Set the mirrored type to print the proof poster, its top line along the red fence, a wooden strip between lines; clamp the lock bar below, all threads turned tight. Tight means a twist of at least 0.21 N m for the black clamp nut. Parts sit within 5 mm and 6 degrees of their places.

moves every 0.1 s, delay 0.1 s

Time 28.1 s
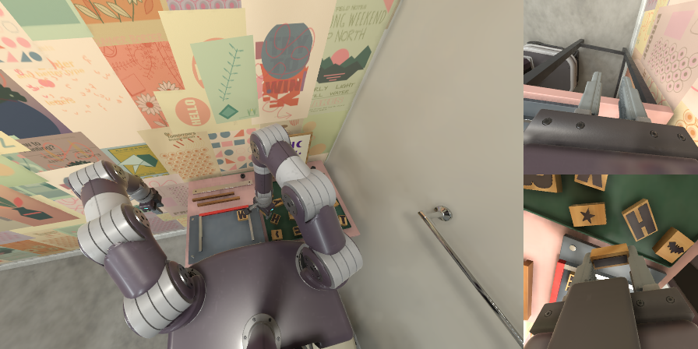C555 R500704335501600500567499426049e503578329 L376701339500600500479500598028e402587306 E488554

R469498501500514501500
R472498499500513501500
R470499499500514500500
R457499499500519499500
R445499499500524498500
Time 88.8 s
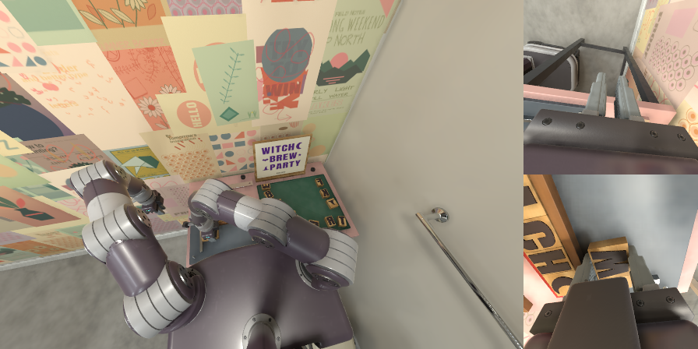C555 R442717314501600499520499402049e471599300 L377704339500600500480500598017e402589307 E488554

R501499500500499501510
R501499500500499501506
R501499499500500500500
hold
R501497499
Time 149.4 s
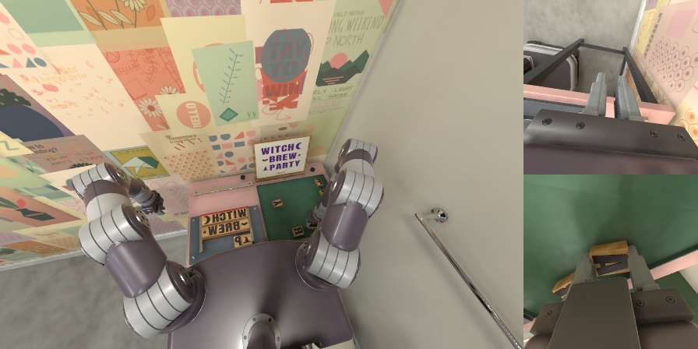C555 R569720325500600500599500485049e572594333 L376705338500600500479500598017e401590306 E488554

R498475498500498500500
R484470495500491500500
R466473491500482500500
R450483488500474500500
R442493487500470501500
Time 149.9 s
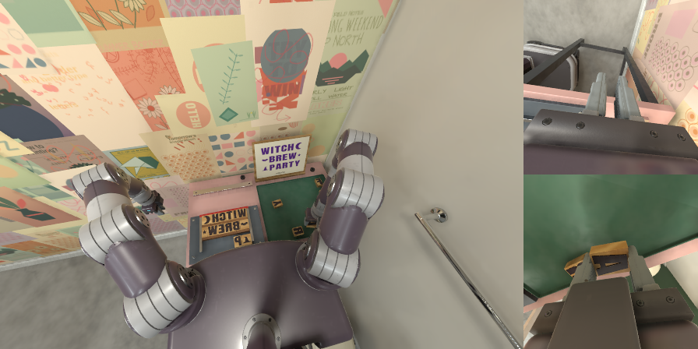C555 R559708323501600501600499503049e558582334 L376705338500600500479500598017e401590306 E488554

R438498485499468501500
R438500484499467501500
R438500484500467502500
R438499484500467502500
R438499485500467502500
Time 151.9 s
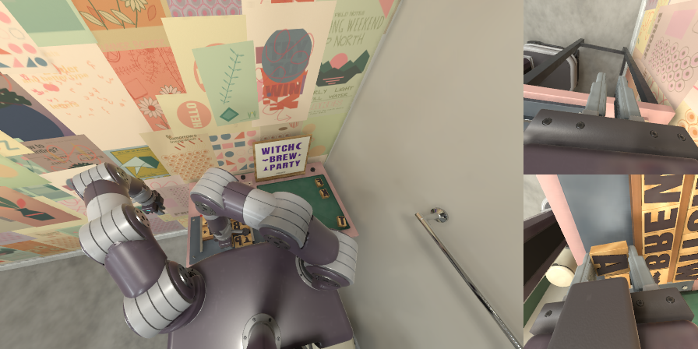C555 R464707303500600500480500598049e477582296 L377705339500600500479500598017e402590306 E488554

R501514500
R502519500
R502520500
R503515500
R504508500
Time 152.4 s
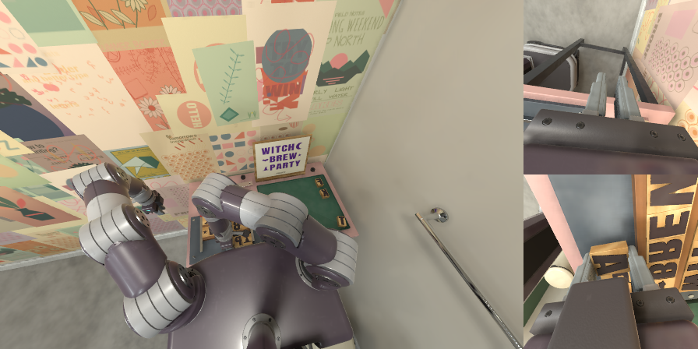C555 R464715303500600500480500598049e475589297 L377705339500600500479500598017e402590307 E488554

R504503499
hold
hold
hold
R501499500500499500510
R501499500500499500506
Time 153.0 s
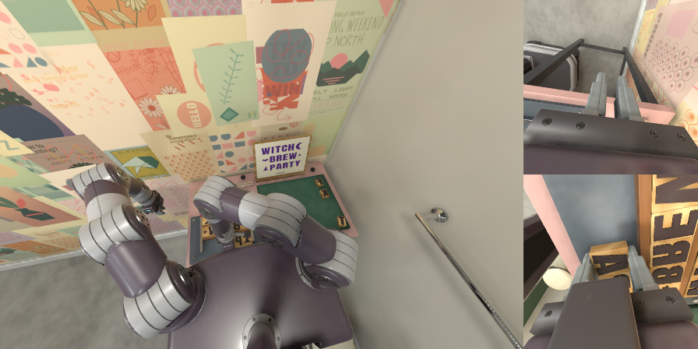C555 R465717303500600500480500598049e475592298 L377705339500600500479500598017e402590307 E488554

hold
hold
R501492499
R501480499
R512475501500506500500
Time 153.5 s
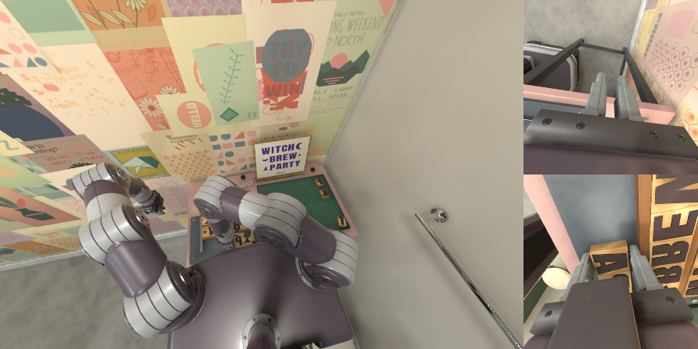C555 R465715303500600500479500598055e476588297 L377705338500600500479500598017e402590306 E488554

R532478505500517500500
R551485508500526500503
R561493510500531500500
R565499510500533500500
R566500511500534499500
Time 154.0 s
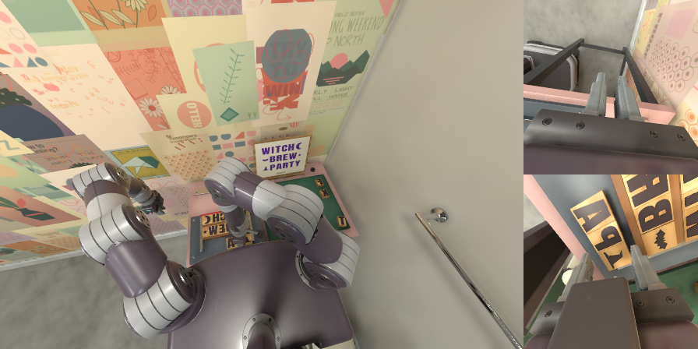C555 R486707307499600500518500598058e488581308 L377705339500600500479500598017e402590307 E488554

R565500510500535499500
R566500510501535499500
R566500510501534499500
R567500510500534499500
R566500510500534499500
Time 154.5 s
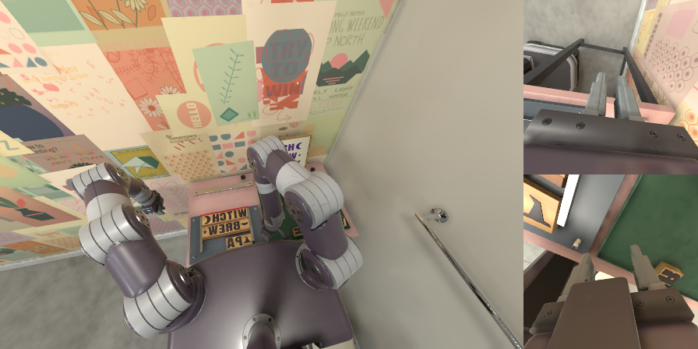C555 R516707312499600500567501574058e509582324 L377705338500600500479500598017e402590306 E488554

R565499509501533498500
R556499508501529498500
R542500505500522498500
R526500503500514498500
Re513505516
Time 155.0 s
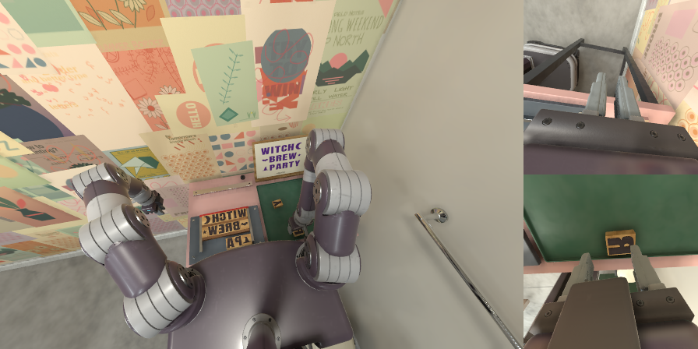C555 R546707316499600500596501527058e549583333 L376705338500600500479500598017e401590306 E488554

Re503505517
Re500505514
R501500499
R501505499
R501513500
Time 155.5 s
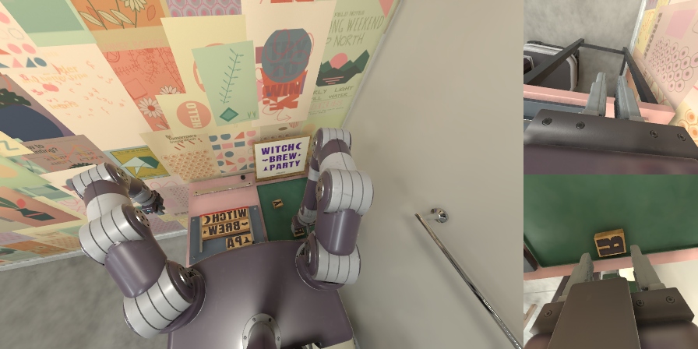C555 R548707316501600500597499524058e550584334 L376705338500600500479500598017e401590306 E488554

R501519500
R500521500
R500520500
R501517499
R501511499
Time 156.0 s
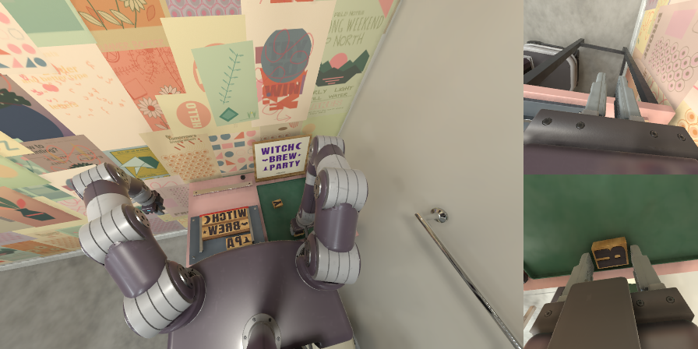C555 R548717317501600500597499524058e549593336 L376705338500600500479500598017e401590306 E488554

hold
R500500499500500500460
R500499499500500500460
R501500499501500500490
R501500499501500500490
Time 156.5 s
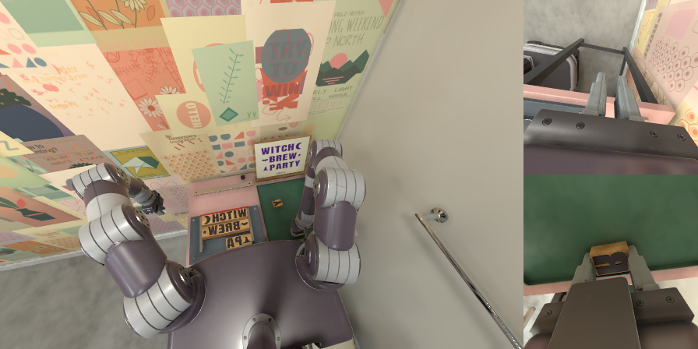C555 R548720317501600500597499524049e549596337 L376705338500600500479500598017e401590306 E488554

R501499499500500501490
hold
hold
hold
hold
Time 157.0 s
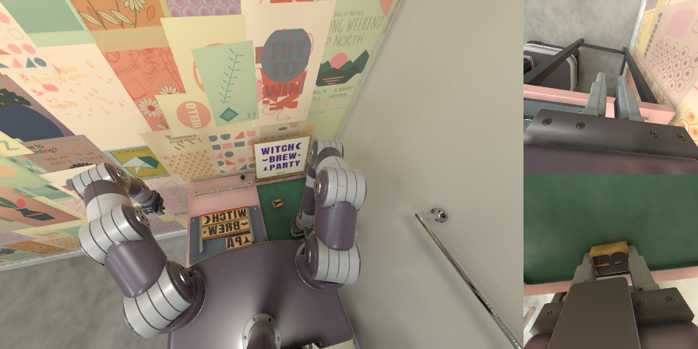C555 R548720317500600500597500524049e550596337 L376705338500600500479500598017e401590306 E488554

hold
R500487500
R497474499500499500500
R483470496500492500500
R466473493500484500500
R450483490500477500500
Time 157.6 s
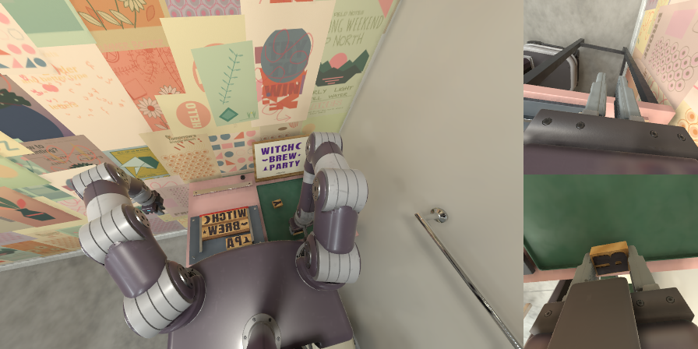C555 R541709316501600501594499535049e539585334 L376705338500600500479500598017e401590306 E488554

R440493489500473500500
R437499487500471501500
R437499487499470502500
R437499487499469502500
R437500487499469502500
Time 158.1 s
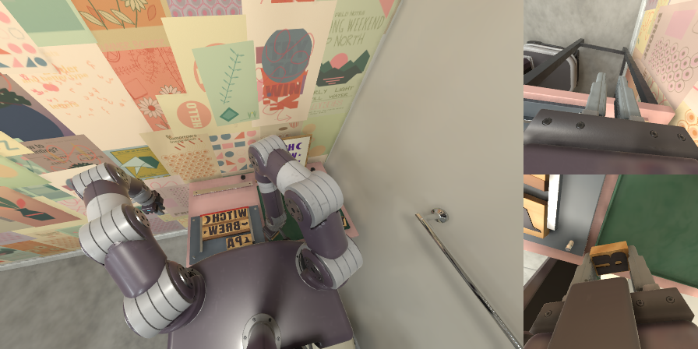C555 R509707310501600501564498577049e500582319 L376705338500600500479500598017e402590306 E488554

R437500487499470501500
R437499488499470501500
R437499488499470501500
R440499489499472501500
R455499491500478501500
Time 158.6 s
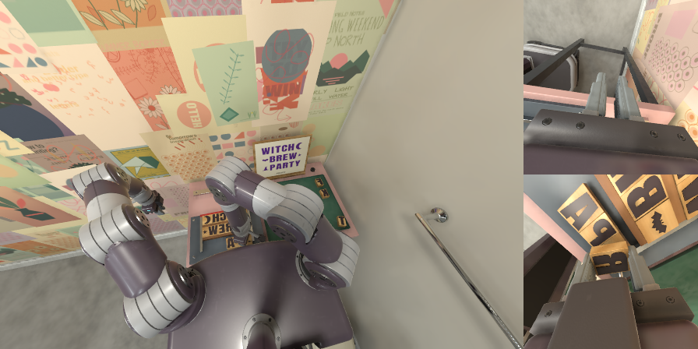C555 R477707305501600500516500599049e482581301 L377705339500600500479500598017e402590307 E488554

R470499494500485501500
R478499496501489501500
R480500495500490501500
R480499495500490501500
R480499495500490500500
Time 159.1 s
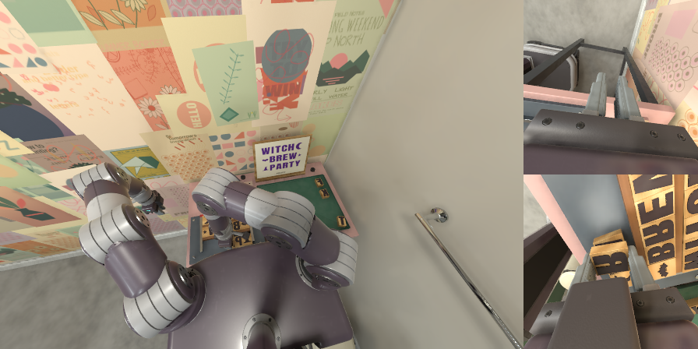C555 R463707302500600500493500600049e477582295 L377705339500600500479500598017e402590307 E488554

R478499495500489500500
R478499495500490500500
R487499496500494501500
hold
hold
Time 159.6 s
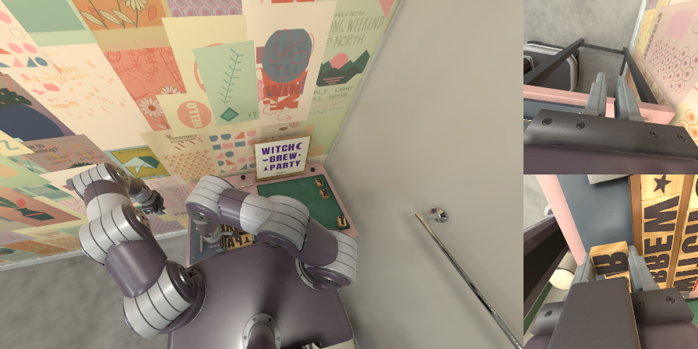C555 R455707301500600500480500598049e475584292 L377705339500600500479500598017e402590307 E488554

R502499500500500500500
hold
R501501500
R502508500500499500500
R503515500
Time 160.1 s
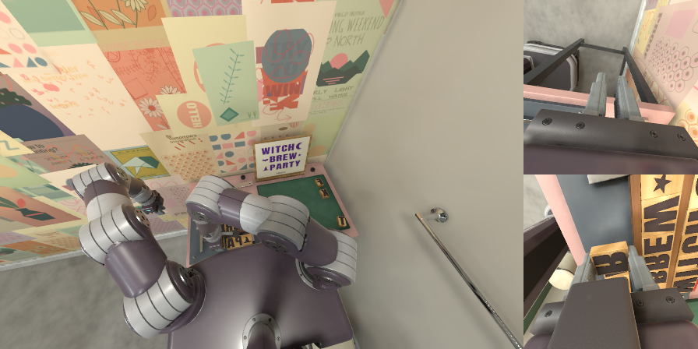C555 R455709301500600500479500598049e474585293 L377705339500600500479500598017e402590307 E488554

R503519499
R502519500
R504514500
R506508500
R505503500
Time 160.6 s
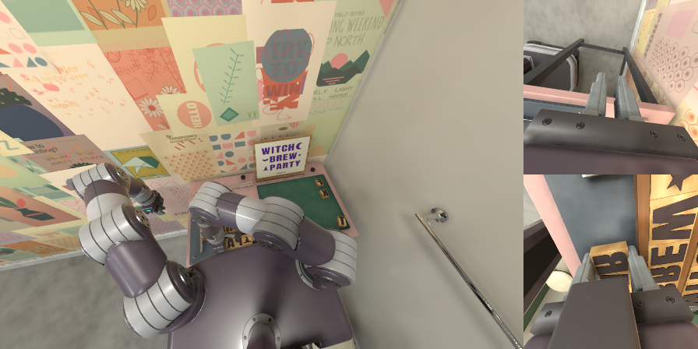C555 R456717301500600500479500598049e473592294 L377705339500600500479500598017e402590307 E488554

hold
R504500499
hold
R504500499500499500510
R504500499500499500506
hold
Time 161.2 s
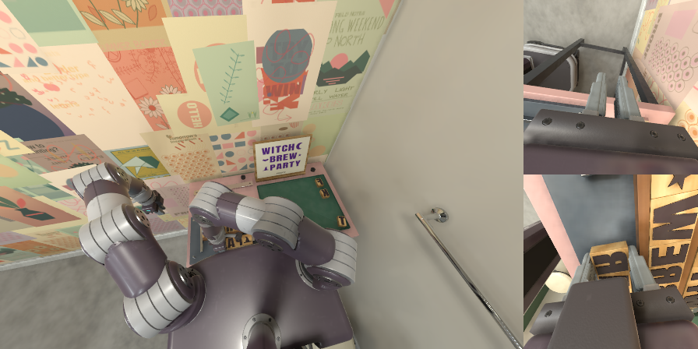C555 R457717301499600500479500598059e473593294 L377705339500600500479500598017e402590307 E488554

hold
R500496499
R500485499
R506475500
R524475504500502500500
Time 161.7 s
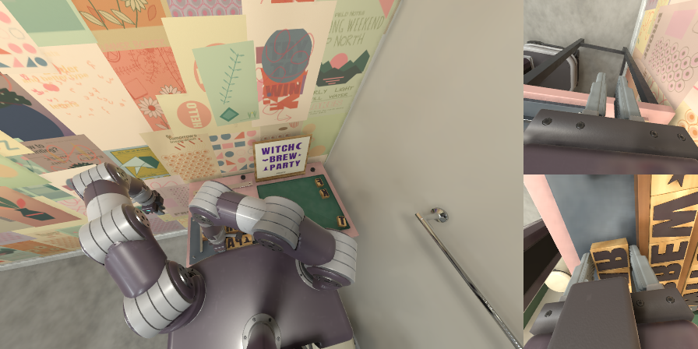C555 R457713301499600500478500598055e475588294 L377705339500600500479500598017e402590306 E488554

R544482508500503499503
R557491511500503499500
R563497512500503500500
R566499513500504500500
R566499513500504499500e529500537 Le500501499
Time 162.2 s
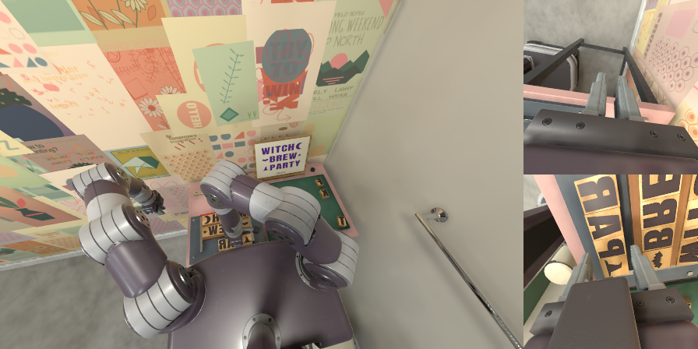C555 R482707306499600500483500599058e486581306 L377705339500600500479500598017e402590307 E488554

R566500512501504499500
R566500512501504499500
R566500512501503499500
R566499512501503499500
R566500511501504499500
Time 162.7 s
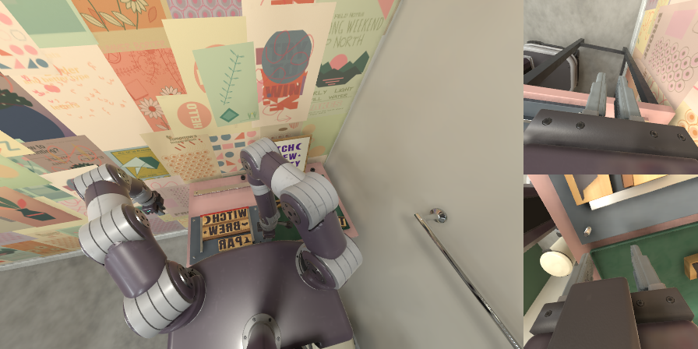C555 R515708313499600500490500599058e512583327 L377706338500600500479500598017e402591306 E488554

R566500512501504499500
R566500512501504498500
R566500512501506498500
R566500512500516498500
R565500511500526498500
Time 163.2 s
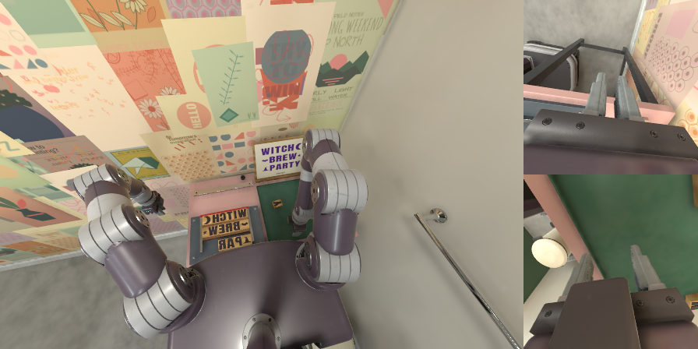C555 R548708319498600500500500600058e555583333 L376706338500600500479500598017e401591306 E488554

R565500512500528499500
R565500512500526499500
R565499512500523498500
R561499512500520498500
R544499509500513499500
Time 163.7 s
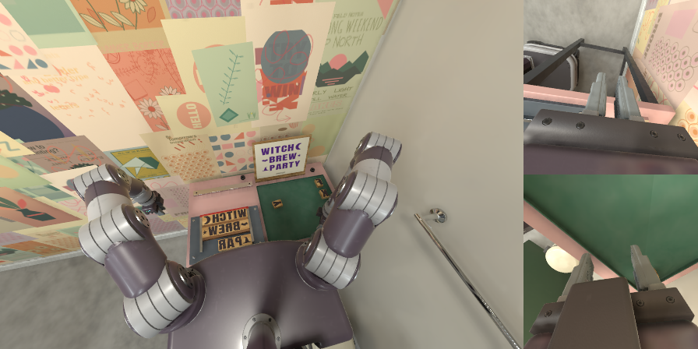C555 R578708324499600501540500591058e579581325 L376706338500600500479500598017e401591306 E488554

R527499505500507499500
R518500504500505499500
R517499504501504500500
R517499503501504500500
R518499503501504500500
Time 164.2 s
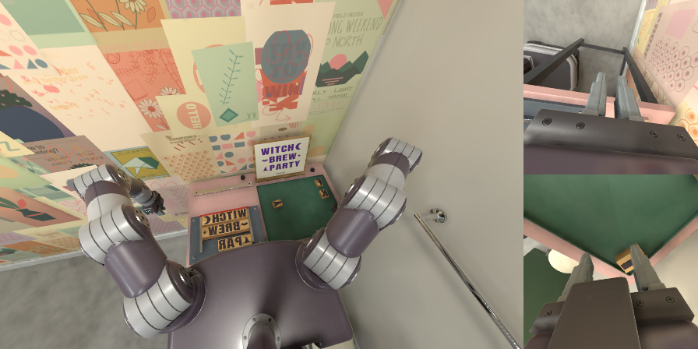C555 R594708328500600500554500584058e588582321 L376706338500600500479500598017e401591306 E488554

R519499503500504500500
R518500501500504500500
R517500502500503500500
R517499503
R511499501500484500500
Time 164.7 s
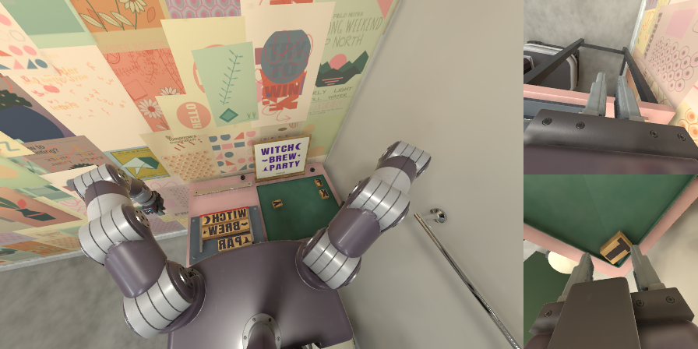C555 R604708329500600500560500580058e592583319 L376706338500600500479500598017e401591306 E488554

R505499500501465500500
R500499499501460500500
R500499499500467500500
R500499499500480499500
hold
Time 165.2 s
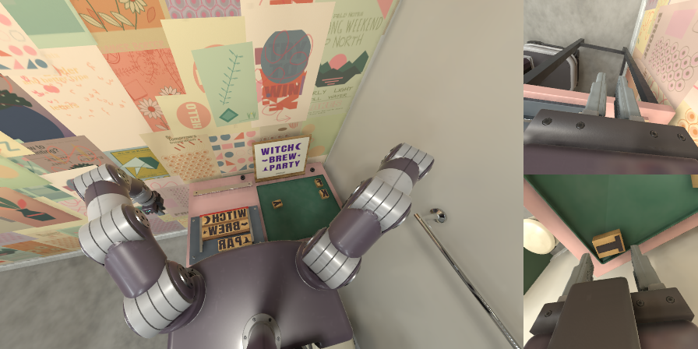C555 R606708330499600500515500599058e593584318 L376706338500600500479500598017e401591306 E488554

R499499499
hold
hold
R500499499
R500503499
R500510498
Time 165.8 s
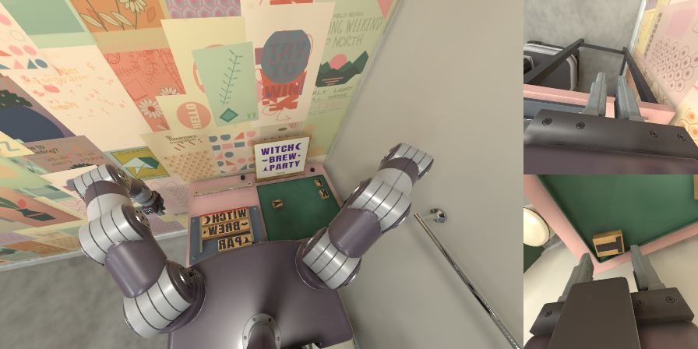C555 R606709330500600500508500600058e593584318 L376706338500600500479500598017e401591306 E488554

R499516497
R499519497
R500518498
R500516499
R499511499
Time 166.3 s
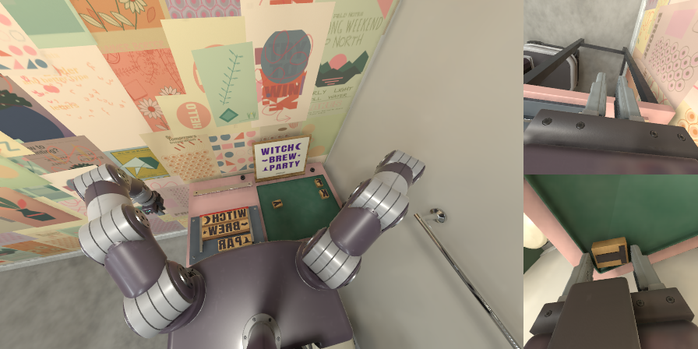C555 R606718329500600500508500600058e595593319 L376706338500600500479500598017e401591306 E488554

hold
R500500499500500500460
R500499499500500500460
R500499499500500500460
R500499499500500500490
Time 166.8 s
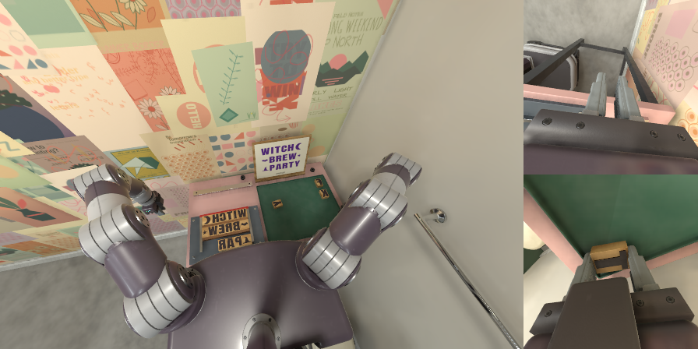C555 R606720329500600500508500600049e595595319 L376706338500600500479500598017e401591306 E488554

R500499499500500500490
R500499499500500500490
hold
hold
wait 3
Re496501494
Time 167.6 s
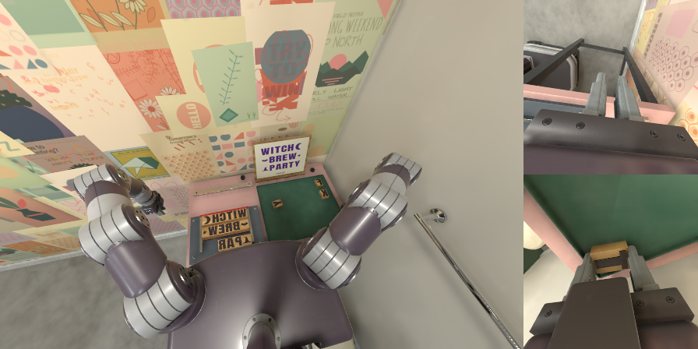C555 R606720329500600500508500600049e595595319 L376706338500600500479500598017e401591306 E488554

Re492502490
hold
hold
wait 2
R499486499
R496474498
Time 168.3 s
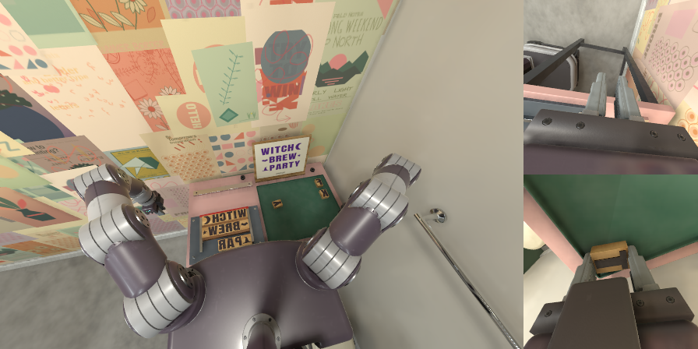C555 R606718329500600500508500600049e594593318 L376706338500600500479500598017e401591306 E488554

R480471495501499500500
R461476492500498501500
R447485489500497501500
R440494487500497501500
R437499486500496501500
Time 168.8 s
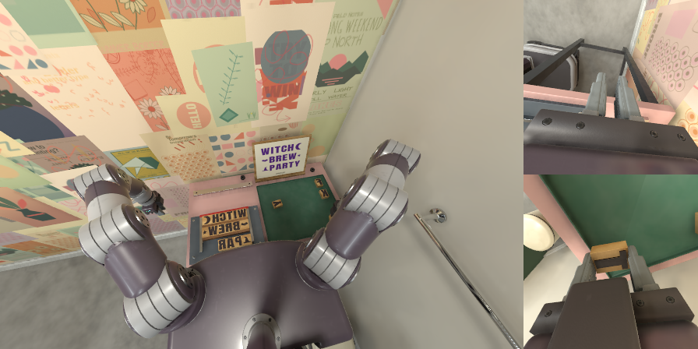C555 R586708326501600501505499600049e580582320 L376706338500600500479500598017e401591306 E488554

R437499486500496501500
R437498487500497501500
R437499486500497501500
R437500486500497502500
R439500487500497502500
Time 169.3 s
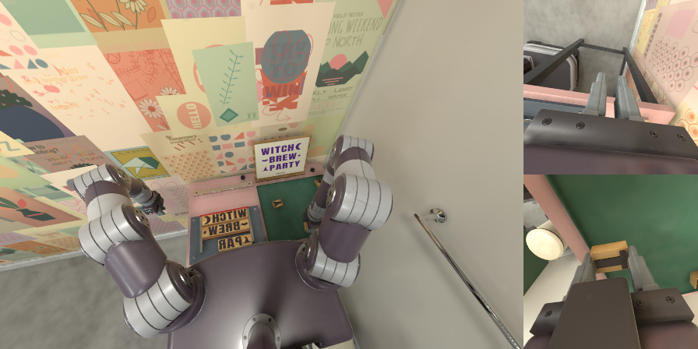C555 R556708320502600500499500600049e559581324 L376706338500600500479500598017e401591306 E488554

R453499489
R468499491500498502500
R476500493
R477500494500499501500
R476500494500498501500
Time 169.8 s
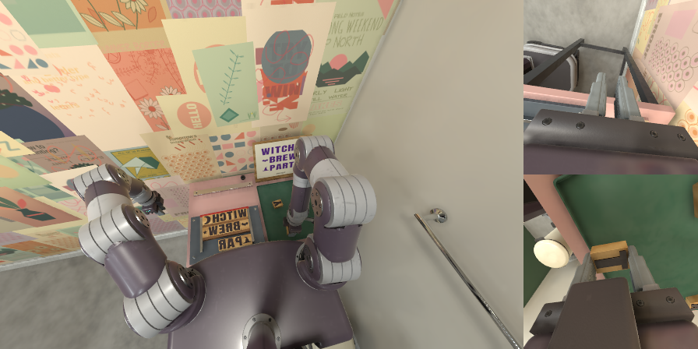C555 R535708316501600500496500600049e532582325 L376706338500600500479500598017e401591306 E488554

R465499492500498501500
R450499490500498501500
R439500487500497501500
R437500485499496501500
R437500486499496502500
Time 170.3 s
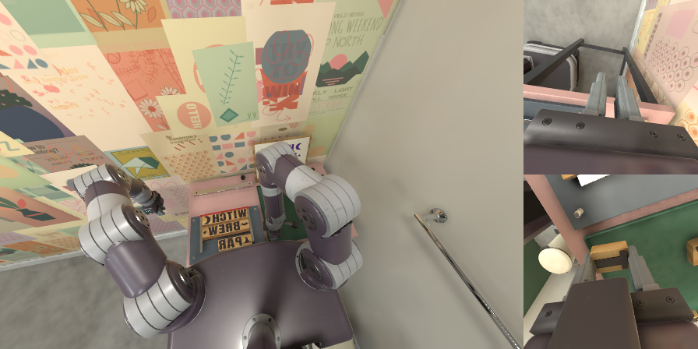C555 R509708311501600501491499600049e505581313 L376706338500600500479500598017e402591306 E488554

R438500487499497502500
R439500487499497502500
R439499488500497501500
R439499488500497501500
R439500487501497501500
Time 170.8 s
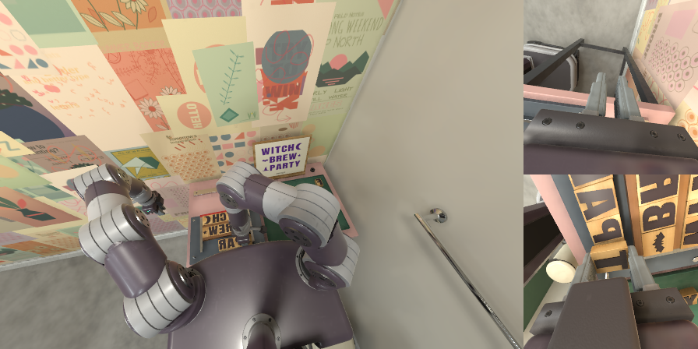C555 R479708306500600500486500599049e490582300 L377706339500600500479500598017e402591306 E488554

R438500485500496501500
R439499486
R450499488499498501500
R464499491500498501500
R480499495500498501500
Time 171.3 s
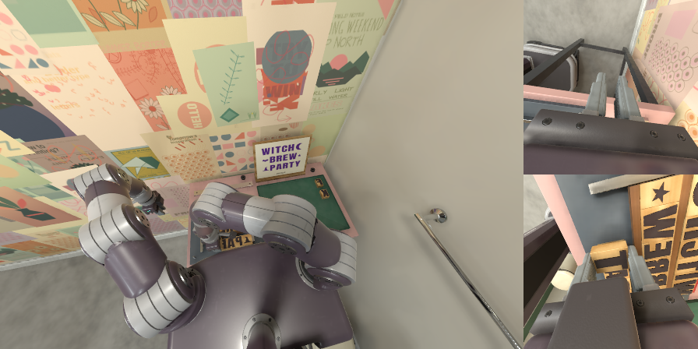C555 R450708300500600500481500598049e478587290 L377706339500600500479500598017e402591307 E488554

R493499498
hold
R501499499
hold
hold
hold
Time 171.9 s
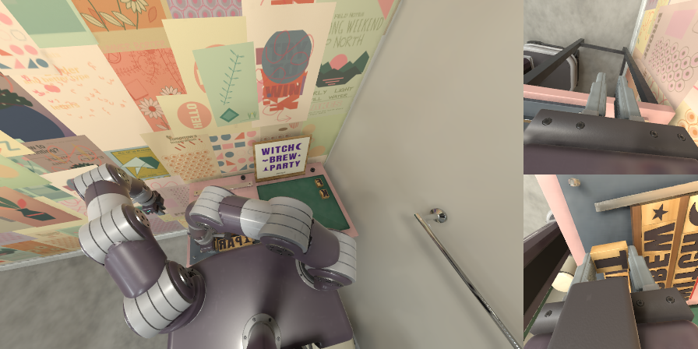C555 R446708299500600500480500598049e476589289 L377706339500600500479500598017e402591306 E488554

R500505499
R500511499
R500516499
R501518499
R504515500
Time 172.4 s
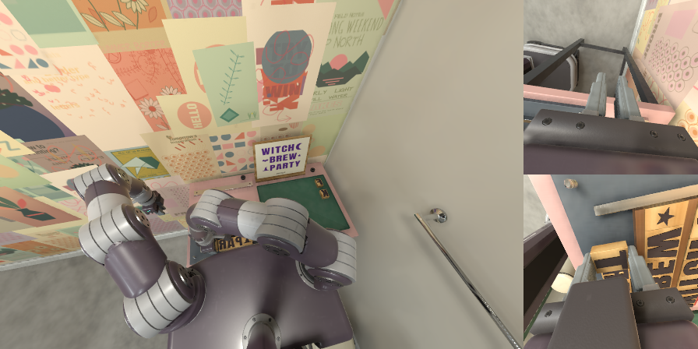C555 R446714299500600500480500598049e475593289 L377706339500600500479500598017e402591306 E488554

R506509501
R505503500
hold
hold
R503500499500500500510
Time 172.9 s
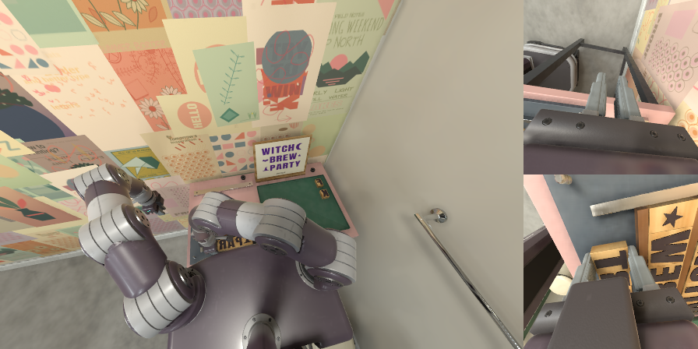C555 R447717300499600500480499598049e475597289 L377706339500600500479500598017e402591306 E488554

R503500499500500500506
hold
hold
R501492499
R501481500
